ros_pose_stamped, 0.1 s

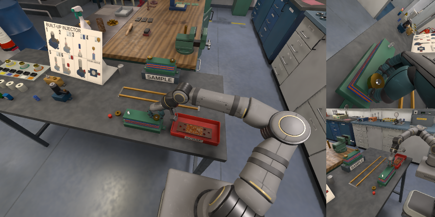R 374 294 90, 0 0 -100, 8 100 0, 25, tips 12 19 104, 18 57 105, 3 56 105. Base. Head 13 52. Camera 13 176 646, 60 14 -79, 23 -97 0
pose: {position: {x: 0.3742, y: 0.2936, z: 0.0901}, orientation: {x: 0.038, y: 0.999, z: 0.000, w: 0.000}}
gripper: {position: 0.0249}
thumb: {thumb_x: 0.0117, thumb_y: 0.0190, thumb_z: 0.1042}
index: {index_x: 0.0177, index_y: 0.0567, index_z: 0.1048}
middle: {middle_x: 0.0035, middle_y: 0.0563, middle_z: 0.1048}
base: {forward: 0.0000, left: 0.0000, turn_left: 0.000}
head: {pan: 0.230, tilt: 0.910}

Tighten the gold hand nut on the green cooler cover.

pose: {position: {x: 0.3743, y: 0.2940, z: 0.0906}, orientation: {x: 0.258, y: 0.966, z: 0.000, w: 0.000}}
gripper: {position: 0.0102}
thumb: {thumb_x: 0.0151, thumb_y: 0.0428, thumb_z: 0.0971}
index: {index_x: 0.0168, index_y: 0.0415, index_z: 0.0999}
middle: {middle_x: 0.0041, middle_y: 0.0492, middle_z: 0.1026}
head: {pan: 0.233, tilt: 0.911}
